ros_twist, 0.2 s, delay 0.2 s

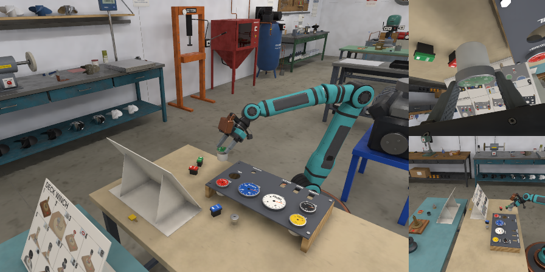R 491 -290 986, 70 -21 -68, 30 96 1, 58. Base. Camera 1383 393 1603, -67 -60 -44, -66 75 -1

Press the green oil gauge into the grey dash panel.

twist: {linear: {x: 0.024, y: 0.039, z: 0.007}, angular: {x: 0.02, y: -0.01, z: -0.63}}
gripper: {position: 0.048}
cmd_vel: {linear: {x: 0.000, y: 0.000}, angular: {z: 0.00}}
